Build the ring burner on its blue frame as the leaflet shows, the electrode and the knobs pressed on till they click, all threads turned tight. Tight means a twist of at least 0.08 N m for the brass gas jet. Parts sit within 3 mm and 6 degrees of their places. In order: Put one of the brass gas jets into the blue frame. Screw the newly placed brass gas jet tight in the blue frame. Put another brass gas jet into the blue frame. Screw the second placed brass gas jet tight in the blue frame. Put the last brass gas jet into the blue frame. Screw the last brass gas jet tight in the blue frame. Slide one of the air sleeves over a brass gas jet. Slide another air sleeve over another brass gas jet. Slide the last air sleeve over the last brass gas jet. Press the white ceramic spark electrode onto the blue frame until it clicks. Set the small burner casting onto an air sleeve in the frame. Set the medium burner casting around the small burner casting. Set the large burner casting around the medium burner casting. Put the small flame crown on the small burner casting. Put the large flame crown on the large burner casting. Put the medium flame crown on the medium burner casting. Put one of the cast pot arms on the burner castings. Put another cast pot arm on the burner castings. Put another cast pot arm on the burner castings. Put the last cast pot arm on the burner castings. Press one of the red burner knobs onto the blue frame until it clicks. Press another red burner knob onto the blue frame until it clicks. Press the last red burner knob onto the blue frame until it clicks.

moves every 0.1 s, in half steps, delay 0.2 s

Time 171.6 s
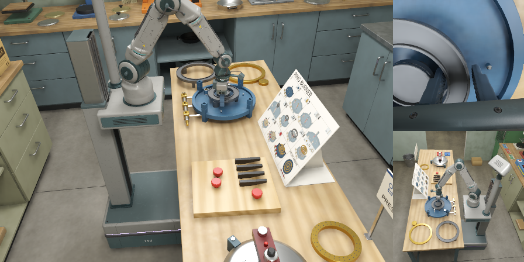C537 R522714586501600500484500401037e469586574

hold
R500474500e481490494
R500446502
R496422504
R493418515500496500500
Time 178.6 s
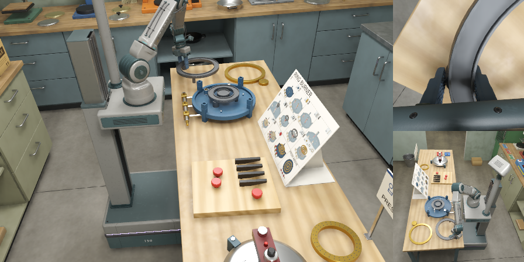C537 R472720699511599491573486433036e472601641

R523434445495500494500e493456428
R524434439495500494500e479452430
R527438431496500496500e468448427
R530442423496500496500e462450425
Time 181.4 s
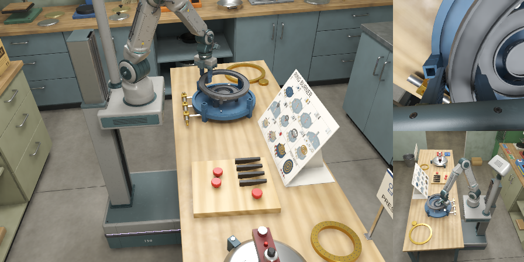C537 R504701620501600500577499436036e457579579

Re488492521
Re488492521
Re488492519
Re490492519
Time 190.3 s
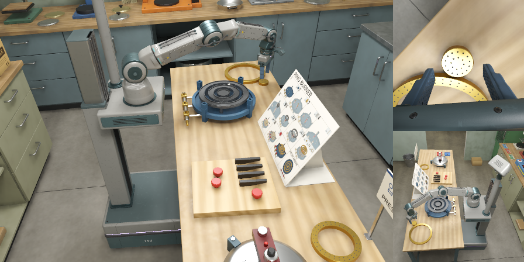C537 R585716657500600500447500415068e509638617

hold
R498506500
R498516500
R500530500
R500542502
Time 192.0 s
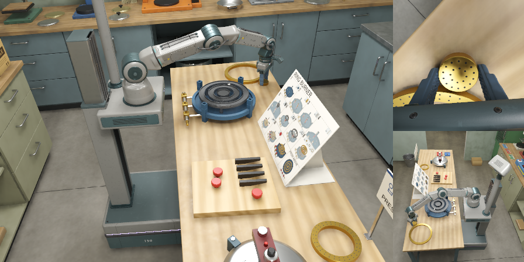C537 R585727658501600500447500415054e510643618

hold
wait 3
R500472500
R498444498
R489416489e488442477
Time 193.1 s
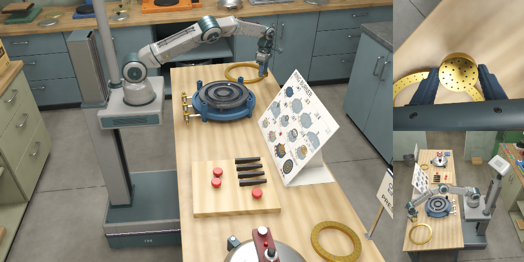C537 R582713655501600500447500415054e507632614

R405452411
R400464408
R400476406e423416433
R404488409
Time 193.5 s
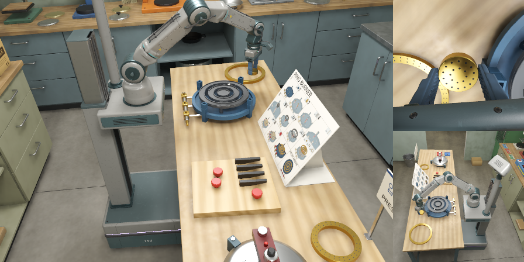C537 R563700637502600500447501415054e495606599

R413496418
R436500442
R458502462
R473504473
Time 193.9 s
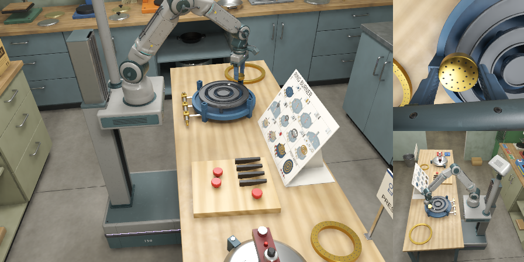C537 R545697621502600500447501415054e479591587

R471504473
R453504456
R436508440
R435510438
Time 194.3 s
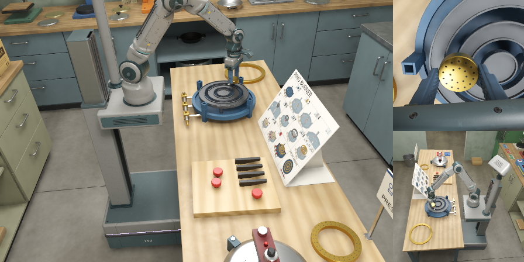C537 R537698613501600499447500415054e473587585

R449510451
R471506473
hold
hold
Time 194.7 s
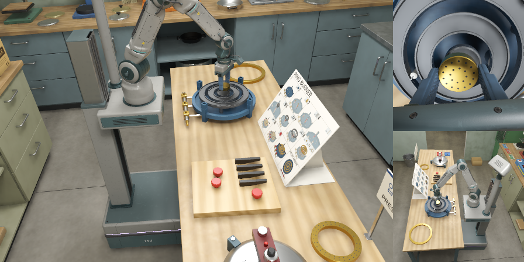C537 R525700603501600500447500415054e464582582

hold
hold
R500508500
R502516500
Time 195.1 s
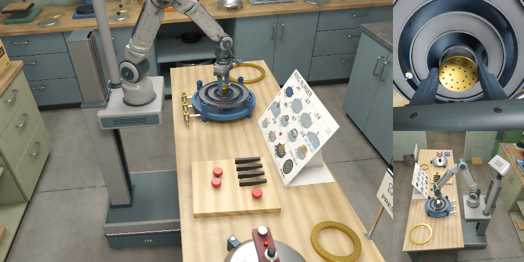C537 R524701602501600499447500415054e463581582

R502522500
R500522500e517510492
R498520500
R500516500
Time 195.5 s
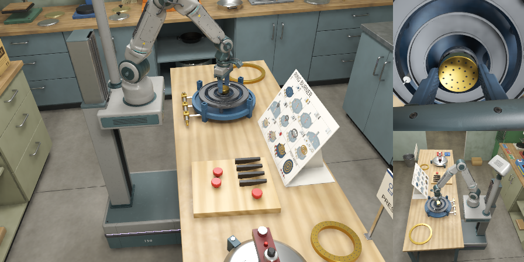C537 R524704602501600499447500415054e465583581

R500510500
hold
hold
R500500498500500500514
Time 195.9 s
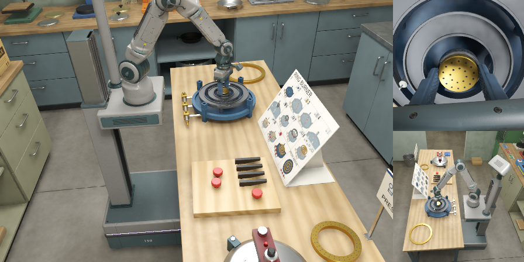C537 R524707602501600499447500415054e468584580

hold
hold
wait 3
R500474500
R500448502
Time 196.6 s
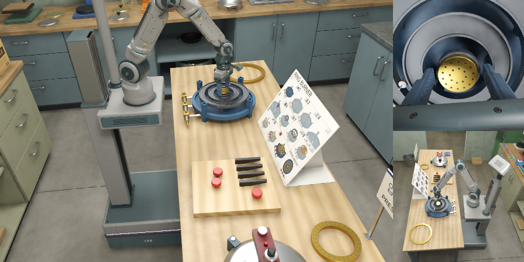C537 R524707601501600499447500415068e468584580

R505434514500498500500
R515440529500496500466
R532464555500490500500
R544490580500484500500
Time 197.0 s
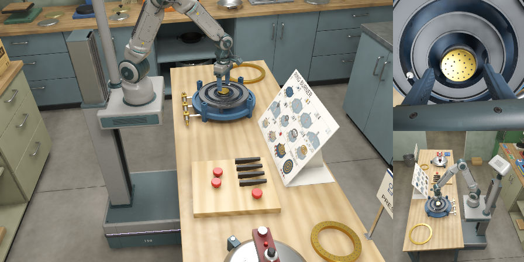C537 R525699603501600499447500415068e463581581

R554510601500480502500
R562516612500480502500e579548530
R564520616500478500500e582556536
R562524616500478498500
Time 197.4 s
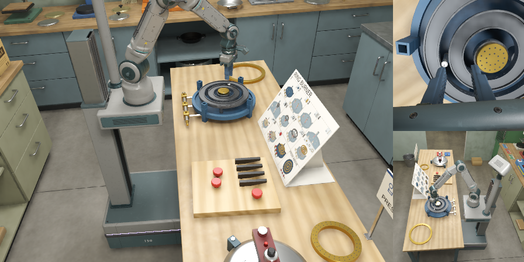C537 R533695618501600499456500410034e469584586

R560538613500478498500
R557552607502480500500
R551568591502482500500
R544576576500486498500
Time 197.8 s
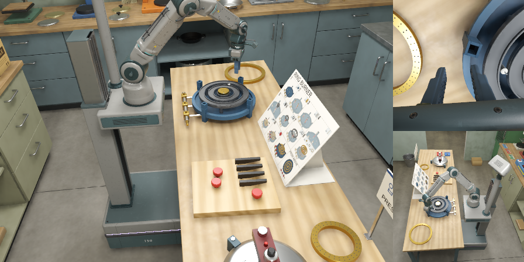C537 R546700642501600499471499404034e486597596

R532570557500490498500
R522554540502492498500
R512530517
hold
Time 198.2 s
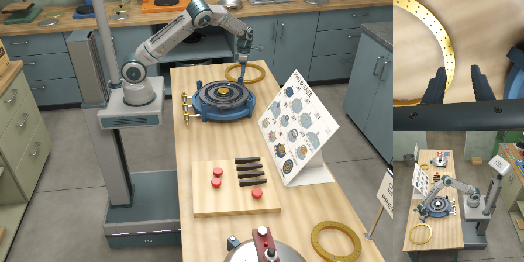C537 R556714659500600499481499402034e499613607

hold
R500498500500500500500
R500500500
hold
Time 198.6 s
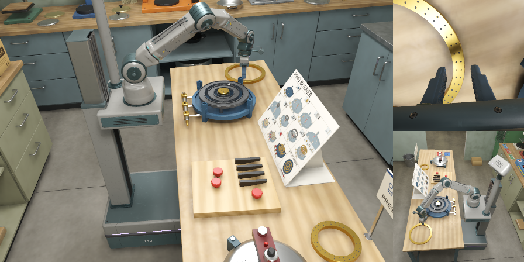C537 R557718661501600500483500402034e500616609

R500502498
R500510498
R502524500e510516497
R502536500
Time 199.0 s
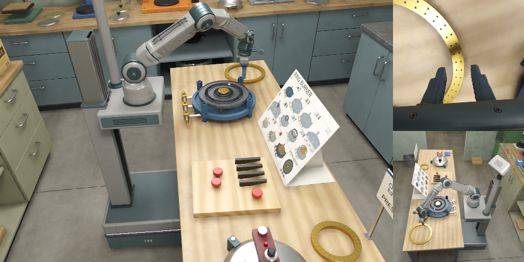C537 R557719661501600500483500401034e500616609

R502542500
R500536500
R500526500
R500516500
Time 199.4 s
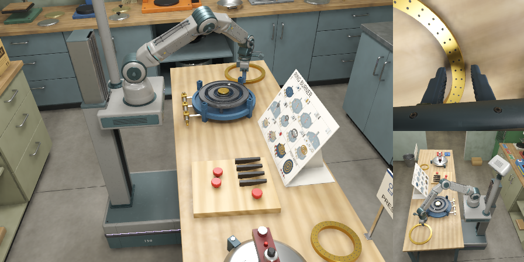C537 R558726661501600500483500402034e503620610

R500508500
hold
hold
R498500500500500500466
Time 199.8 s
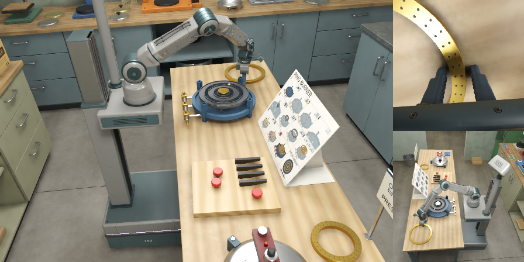C537 R558729661501600500483500402034e504622610

hold
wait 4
R500496500
R500490500
R500480500
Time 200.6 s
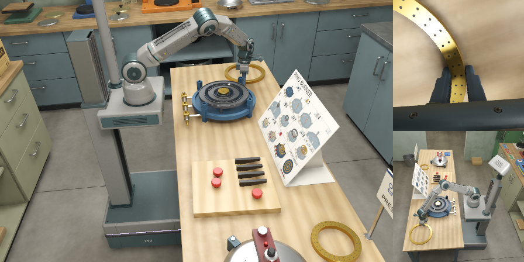C537 R557729661501600500483500402019e504622610

R500474500
R500470502
R500472502
R500470500508500499500
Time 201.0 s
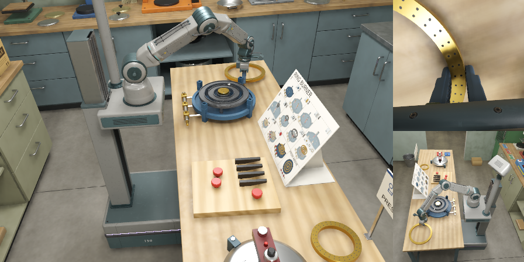C537 R557726661500600497483497402019e503621611

R500476500
hold
hold
hold
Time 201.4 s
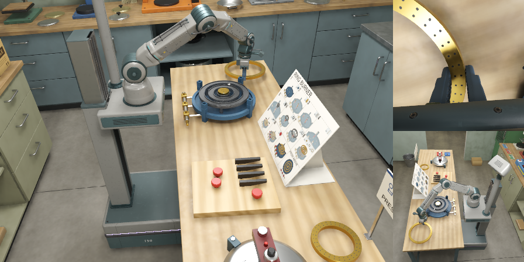C537 R557722661500600499483499401019e502618610

R498486496508500497500
R495478488
R492466479
R487460469
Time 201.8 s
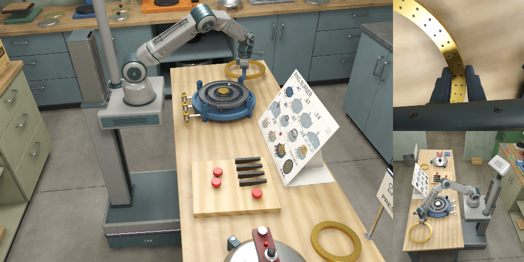C537 R557722660501600499483499401019e501618610

R484452463
R481446456
R479440448e469452457
R474440440e465450451
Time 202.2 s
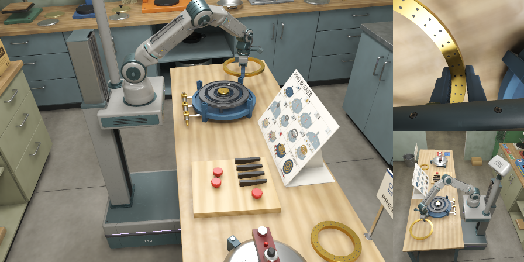C537 R554713653501600500483500401019e497611604

R469446431e461452450
R466452423504502500500e455452448
R466462419e455456450
R465472415e455460452
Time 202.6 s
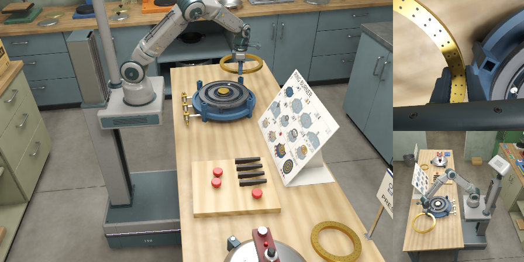C537 R548702640501600500483500401019e489600595

R463480413504500500500e455466452
R461486411e453470454
R461488411e454472458
R463488411e452474463
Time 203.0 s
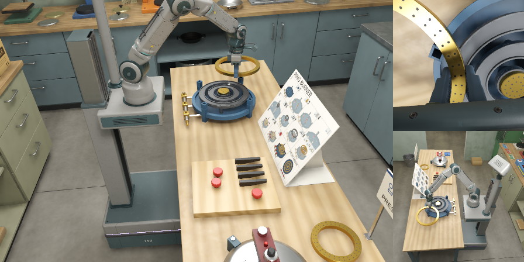C537 R541698622501600499483499401019e479591586

R463488411e452476465
R461490411502502500500e453480469
R463490413e453482471
R463488415e453484473
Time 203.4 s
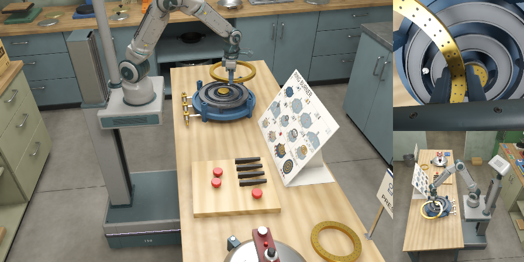C537 R534696606501600499483499401019e469585578

R463488417e455484476
R466490423e460488480
R473496436e470492483
R479504450e482498482
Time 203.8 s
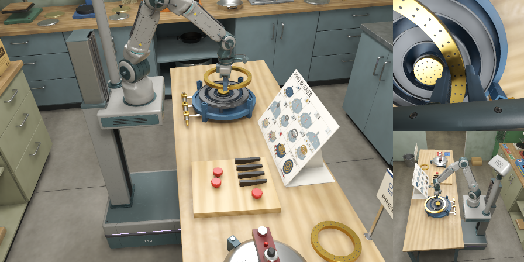C537 R525695585501600498483498401019e459581573

R484516463e496504480
R487526475e506510481
R493528487e512512483
R498522496e513512485
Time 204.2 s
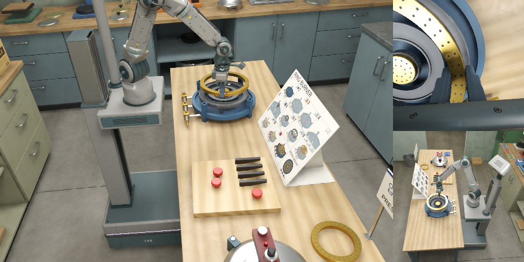C537 R521697575501600497483498402019e455580570

R498512500e509510491
Re501504492
Re499502492
R500494502e497504492
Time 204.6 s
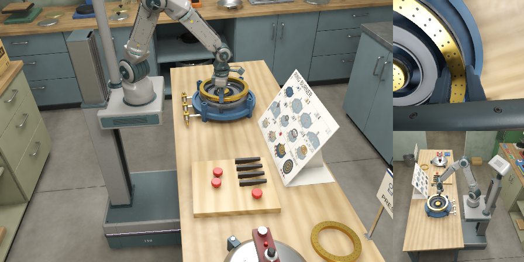C537 R520702574500600497483498402019e458582569

Re499504494
hold
hold
R500502502
R500508502
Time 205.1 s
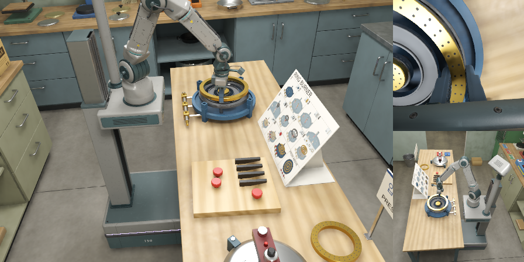C537 R520702574500600498483498402019e458582568

R500514502e511510489
R498518502e513510487
R498516502e511510489
R500510502e507508487
